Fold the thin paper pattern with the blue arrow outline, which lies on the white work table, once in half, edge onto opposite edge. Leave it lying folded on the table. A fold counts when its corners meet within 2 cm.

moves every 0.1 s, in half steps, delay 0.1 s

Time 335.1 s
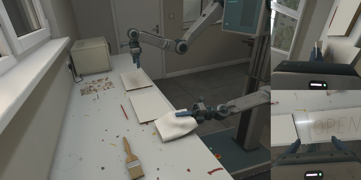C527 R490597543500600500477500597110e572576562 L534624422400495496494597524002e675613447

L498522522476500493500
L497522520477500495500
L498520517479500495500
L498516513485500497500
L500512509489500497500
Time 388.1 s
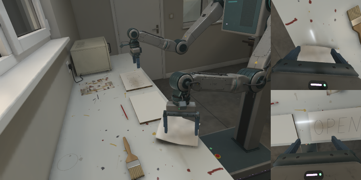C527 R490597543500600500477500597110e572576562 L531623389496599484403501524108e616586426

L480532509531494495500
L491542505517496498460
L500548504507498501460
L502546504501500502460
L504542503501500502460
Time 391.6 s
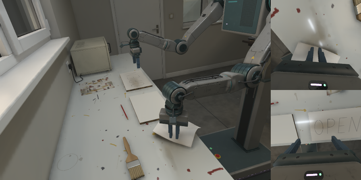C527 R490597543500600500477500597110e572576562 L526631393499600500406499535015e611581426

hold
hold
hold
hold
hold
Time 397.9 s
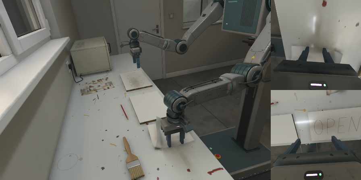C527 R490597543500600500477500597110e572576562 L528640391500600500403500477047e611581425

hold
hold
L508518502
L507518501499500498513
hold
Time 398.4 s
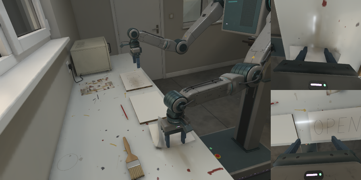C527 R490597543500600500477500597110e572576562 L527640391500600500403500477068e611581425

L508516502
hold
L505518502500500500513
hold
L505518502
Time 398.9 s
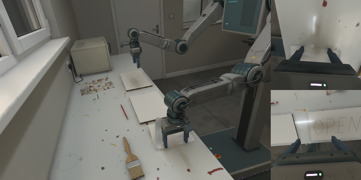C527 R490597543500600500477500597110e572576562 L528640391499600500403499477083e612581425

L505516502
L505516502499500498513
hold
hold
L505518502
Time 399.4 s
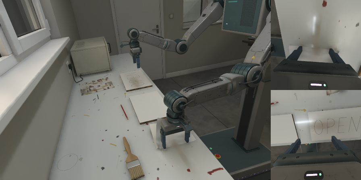C527 R490597543500600500477500597110e572576562 L528640391500600500403500477095e611581425

L505516502502500499513
hold
hold
hold
L505518502
hold
L505516502
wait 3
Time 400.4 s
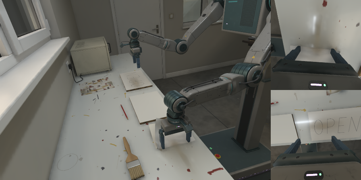C527 R490597543500600500477500597110e572576562 L528640391500600500403500477107e611581425

L505508502
L505498502
L505474502
L504448500
L503424501
L504416503
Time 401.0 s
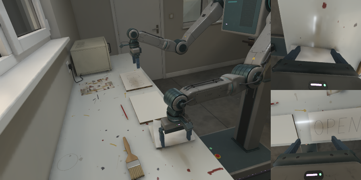C527 R489597543500600500477500597110e572576562 L528636391500600500403500477108e612582425

L504426503
L501442502
L501464502
hold
hold
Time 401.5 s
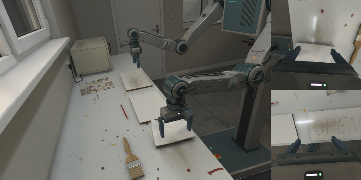C527 R490597543500600500477500597110e572576562 L528624391500600500403500477108e612581424

hold
L503496501
hold
hold
hold
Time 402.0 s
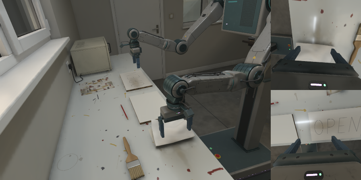C527 R490597543500600500477500597110e572576562 L528624391500600500403500477108e612580424

hold
hold
L501478511
L500462521
L498456542
L494460560
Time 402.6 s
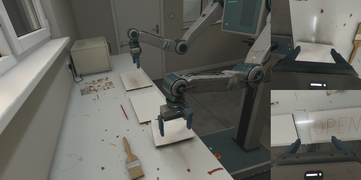C527 R490597543500600500477500597110e572576562 L528622392500600500403500477108e612580424

L493472572
L493480567
L496488548
hold
hold
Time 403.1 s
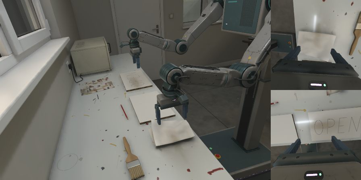C527 R490597543500600500477500597110e572576562 L526616404500600500403500477108e610583431

hold
hold
hold
hold
hold
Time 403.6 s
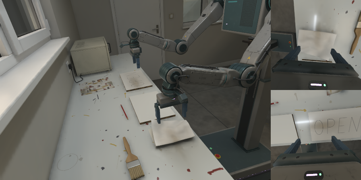C527 R490597543500600500477500597110e572576562 L526616405500600500403500477108e610583431

L493500524498502501488
L485506547
L478520564
L480532568
L485546556
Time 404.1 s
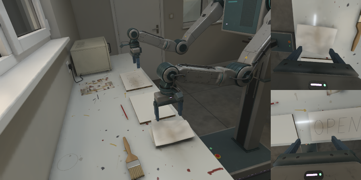C527 R490597543500600500477500597110e572576562 L523619413500600500403500478096e608584438

L490552540
L496554522
L501552511
L502548504
L503544501
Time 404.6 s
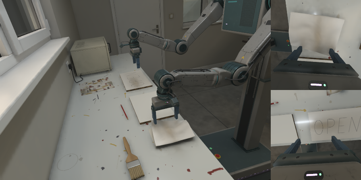C527 R490597543500600500477500597110e572576562 L522630418500600500403500478096e609585442

L503540501
L503538501
L503534501
L503530501
L503520501
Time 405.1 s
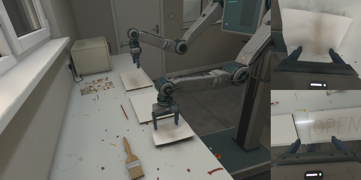C527 R490597543500600500477500597110e572576562 L521638418500600500402500478096e609586442

L503514501
hold
hold
hold
hold
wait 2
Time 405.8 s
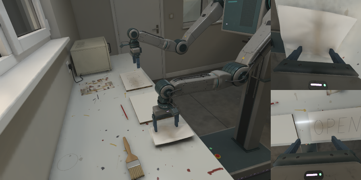C527 R490597543500600500477500597110e572576562 L522640418500600500402500478096e609586442

L503502501
L503504501
hold
L503504501500500500496
hold
L503506501
hold
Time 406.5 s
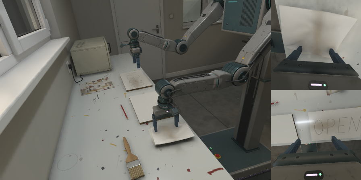C527 R490597543500600500477500597110e572576562 L522640418500600499402500478096e609586442

hold
hold
L503506501500500500495
hold
hold
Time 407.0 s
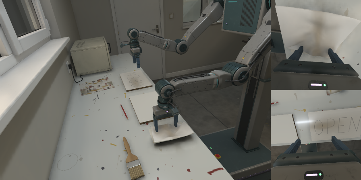C527 R490597543500600500477500597110e572576562 L522640418500600499402500478088e609586442

hold
L503506501500500500496
hold
L503506501500500500497
hold
L503506501502500499497
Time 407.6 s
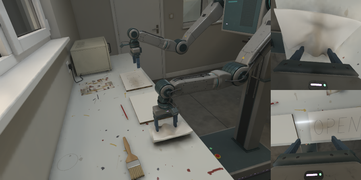C527 R490597543500600500477500597110e572576562 L522640418500600499403500478083e609586442

hold
hold
hold
L503506501500500500500
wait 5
L503504501500500500506
hold
hold
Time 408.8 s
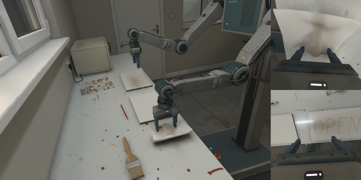C527 R490597543500600500477500597110e572576562 L522640418500600499403500478080e609586442

hold
L503504501502500499506
L503506501
L503506501502500499505
hold
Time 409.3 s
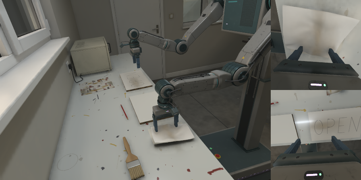C527 R490597543500600500477500597110e572576562 L522640418500600499403500478092e609586442

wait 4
L502496499
L502484499
L502464499500500500500
L502444499
L504424498
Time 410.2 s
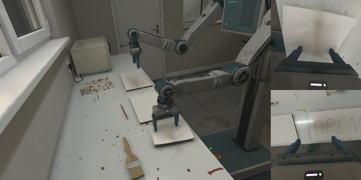C527 R489597543500600500477500597110e572576562 L521638418500600499403500478097e609586442

L506414494
L510408481
L513412466
L518428449
L520448441
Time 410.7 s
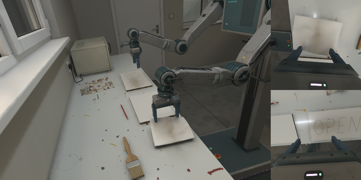C527 R490597543500600500477500597110e572576562 L522623415500600499403499478097e609584440

L518468454
L513482473
hold
hold
hold
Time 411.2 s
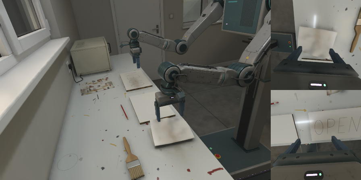C527 R490597543500600500477500597110e572576562 L525616407500600499403500478097e609583434

hold
L497496504497520495495
L493494508492540489487
L487490514488566482500
L483488518485582476479
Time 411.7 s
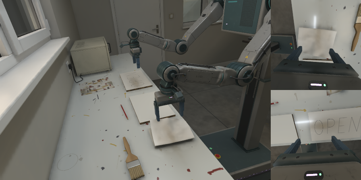C527 R490597543500600500477500597110e572576562 L524616407503600497401503490093e606581436

L479486520483594473500
L478484523480598472492
L477486521480600472500
L477488521480602472500
L476490522482602471500
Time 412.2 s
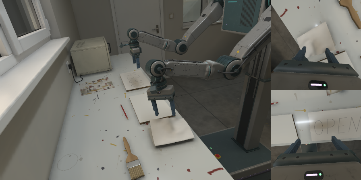C527 R490597543500600500477500597110e572576562 L520614411514597481413521544068e600576443

L476494522482602471500
L478500523480602472500
L481510524479596473500
L491530516473570476500
L499550503470540482500
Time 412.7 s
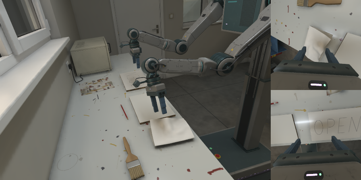C527 R490597543500600500477500597110e572576562 L515614416510589456473545585068e598577456

L507566492475516491500
L507572483484506495500
L507570480
L508562482
L507548487
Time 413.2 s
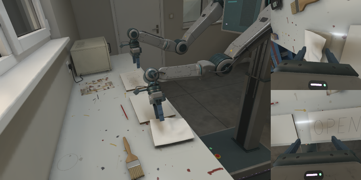C527 R490597543500600500477500597110e572576562 L515626414510582444486557581068e599579458

L505534493
hold
hold
hold
hold
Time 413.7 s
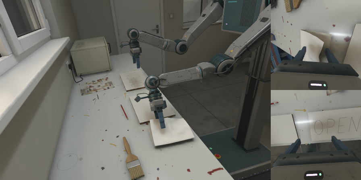C527 R490597543500600500477500597110e572576562 L515634412510582444486557581068e599579457

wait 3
L504498500
hold
hold
L504498503498498501487
L503500505
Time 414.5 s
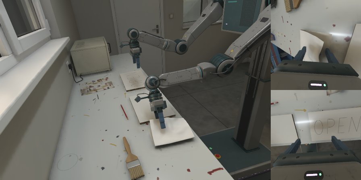C527 R490597543500600500477500597110e572576562 L515634412510582444486557581068e600579457

L504500507
L503502505501500502500
L504504503
L503506501
hold
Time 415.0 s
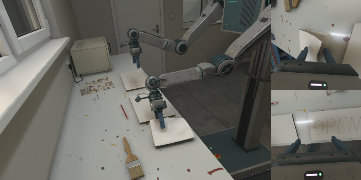C527 R490597543500600500477500597110e572576562 L515635413510582444485557581055e600579457

hold
L504504498507500501500
L503508496515500503500
L504510495525500505500
L504512495531500506500
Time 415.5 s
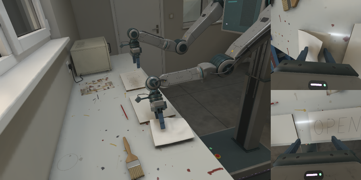C527 R490597543500600500477500597110e572576562 L515635413509585447485553583054e600579456

L504512495532500505500
L504512495531500506500
L503508496522500504500
L504506498
hold
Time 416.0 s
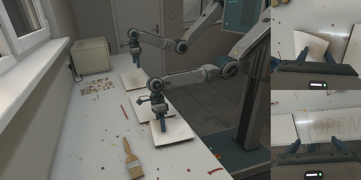C527 R490597543500600500477500597110e572576562 L516637412506593465483536592054e601580450

hold
hold
L504504498505502502503
L503506496513502502507
L503508494517502502500
L504510491520500503510
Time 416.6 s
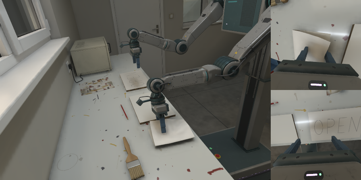C527 R490597543500600500477500597110e572576562 L516637412505595469483532593055e602580449

L504510491520500503500
L505512493522500504504
L505510493520500503500
L505510493518500504500
L506508494513500502500
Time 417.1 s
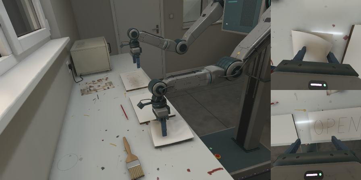C527 R490597543500600500477500597110e572576562 L516638411503598483483517597069e602579443

L504506495
hold
hold
hold
L504504495504500500503
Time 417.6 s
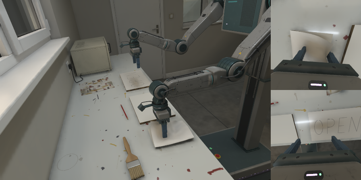C527 R490597543500600500477500597110e572576562 L516639410501599489483511598069e602579441

L506508494509500500500
L506510494512500501500
L504510495513500502500
L505510497510500501500
L505508497507500501500
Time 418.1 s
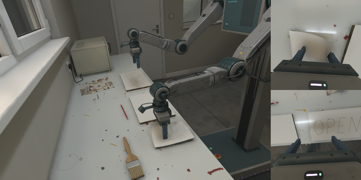C527 R490597543500600500477500597110e572576562 L516640410501600495483505598072e602578438

L504508498
hold
hold
hold
hold
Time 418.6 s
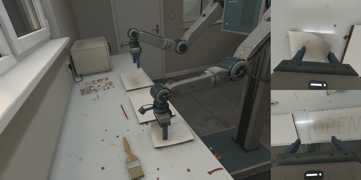C527 R490597543500600500477500597110e572576562 L516640409500600499483501598072e602577437

L505506497499498498504
L506506494499498498508
L505506493
L507506492
hold
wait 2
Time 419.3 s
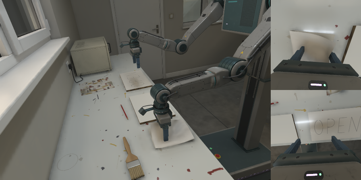C527 R490597543500600500477500597110e572576562 L516640409500600499482501598080e602577436

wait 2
L504504498492502498500
L504500498483502498500
L504496500472502495500
L505492502464500492500
L504490503457500492500
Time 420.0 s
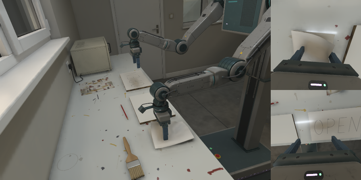C527 R490597543500600500477500597110e572576562 L516639409501600491483509598080e602578438

L505488504451500490500
L505488504449500489500
L504488507447500490500
L504488507449500489500
L504490507452500492500
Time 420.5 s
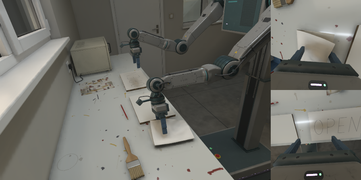C527 R490597543500600500477500597110e572576562 L516635410507592461484540590079e601579449

L503494505464500492500
L504500503475502495500
hold
L504506500
hold
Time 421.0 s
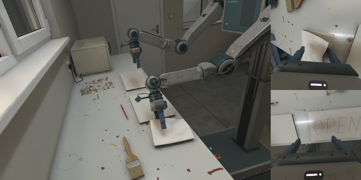C527 R490597543500600500477500597110e572576562 L515633411509582444486557581079e600579456

hold
hold
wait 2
L503492505499500498500
L500474513501500497500
L494444519509500500500
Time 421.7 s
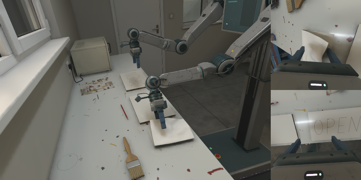C527 R490597543500600500477500597110e572576562 L516633411510582443486558581080e600579457

L491418521519500506492
L491416512530500509500
L492432498538502511483
L490454481542502514500
L489474467544502515481
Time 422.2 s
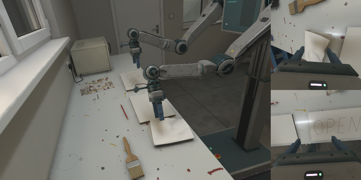C527 R490597543500600500477500597110e572576562 L513620414506590458484543589072e599578452

L491492457546502514500
L496508450546502514500
L499522444545500512500
L501532443543500513500
L503546455532500508500
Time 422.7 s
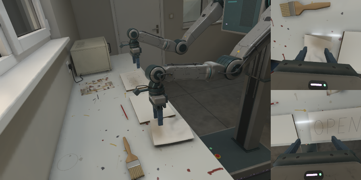C527 R490597543500600500477500597110e572576562 L511620405498599484483515597061e600575439

L503552471
L502540487
hold
R502498504 L503506501
hold
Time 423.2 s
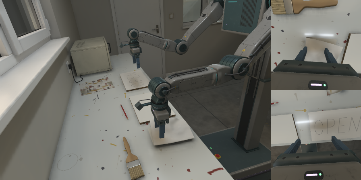C527 R490597543500600500477500597110e572576562 L511629399495600498483501598061e600572431

hold
hold
L504506503501500502500
L502514504502498504500
L502522504
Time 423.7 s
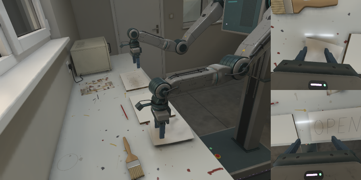C527 R490597543500600500477500597110e572576562 L511629399494600498483501598061e600572431

L502526504
L504530503
L502530504
L503528501
L503524501
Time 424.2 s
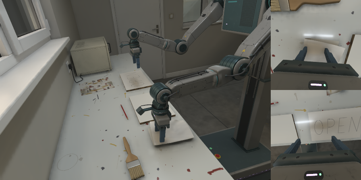C527 R490597543500600500477500597110e572577562 L511635400493600499482500598061e601572431

L503520501
L504516503
hold
L504504503
hold
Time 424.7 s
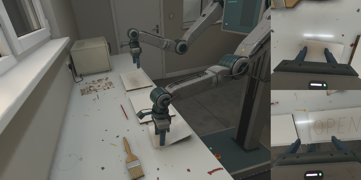C527 R490597543500600500477500597110e572577562 L511640399493600499482500598061e600572431

hold
hold
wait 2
L504502503
L504504503
hold
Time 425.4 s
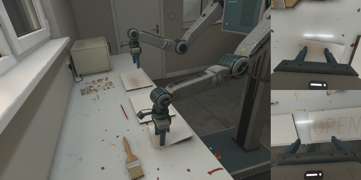C527 R490597543500600500477500597110e572576562 L511640399493600499482500598061e600571431

L504506503500500500496
hold
hold
hold
hold
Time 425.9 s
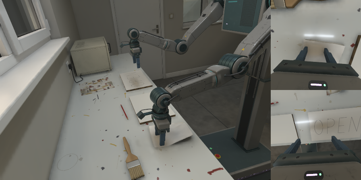C527 R490597543500600500477500597110e572576562 L511640399493600498482501598058e599571431

hold
L504506503500500500496
hold
L504506503503500501497
hold
L504508503502500499497
